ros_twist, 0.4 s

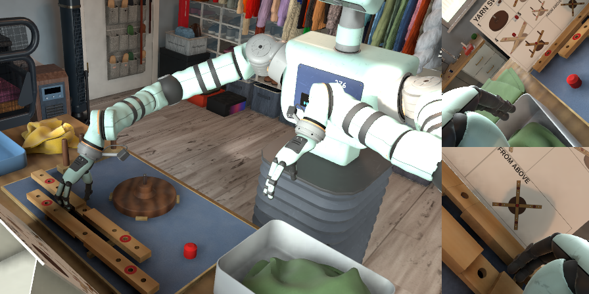R 638 -347 46, 0 0 -100, 100 3 0, 40, tips 13 13 105, 18 65 106, 4 65 105. L 394 76 205, 0 0 -100, -100 1 0, 81, tips 13 10 103, 18 -89 104, 3 -90 105. Base. Camera 1075 446 678, -69 -56 -46, -66 74 9

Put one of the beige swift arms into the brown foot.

right_twist: {linear: {x: 0.001, y: 0.000, z: -0.006}, angular: {x: 0.00, y: 0.00, z: 0.00}}
right_gripper: {position: 0.026}
right_thumb: {thumb_x: 0.000, thumb_y: 0.010, thumb_z: 0.000}
right_index: {index_x: 0.000, index_y: -0.017, index_z: 0.000}
right_middle: {middle_x: 0.000, middle_y: -0.014, middle_z: 0.000}
left_twist: {linear: {x: 0.000, y: 0.000, z: 0.000}, angular: {x: 0.00, y: 0.00, z: 0.00}}
left_gripper: {position: 0.081}
left_thumb: {thumb_x: 0.000, thumb_y: 0.000, thumb_z: 0.000}
left_index: {index_x: 0.000, index_y: 0.000, index_z: 0.000}
left_middle: {middle_x: 0.000, middle_y: 0.000, middle_z: 0.000}
cmd_vel: {linear: {x: 0.000, y: 0.000}, angular: {z: 0.000}}
